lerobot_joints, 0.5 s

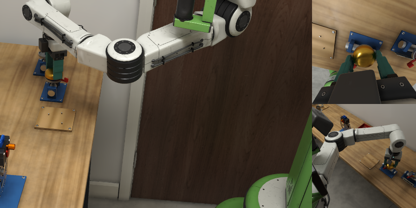R joints -55 79 83 88 -78 -96 -72, 835 81 85, 0 0 -100, 64 -77 0, 57. Torso joints 371. Camera 340 1433 936, 9 -83 -55, -97 -19 12
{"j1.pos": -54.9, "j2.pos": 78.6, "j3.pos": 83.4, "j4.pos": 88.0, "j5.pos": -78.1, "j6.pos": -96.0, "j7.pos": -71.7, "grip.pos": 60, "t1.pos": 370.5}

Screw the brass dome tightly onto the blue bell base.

{"j1.pos": -55.1, "j2.pos": 81.2, "j3.pos": 86.5, "j4.pos": 87.9, "j5.pos": -80.9, "j6.pos": -93.0, "j7.pos": -9.3, "grip.pos": 52, "t1.pos": 370.4}
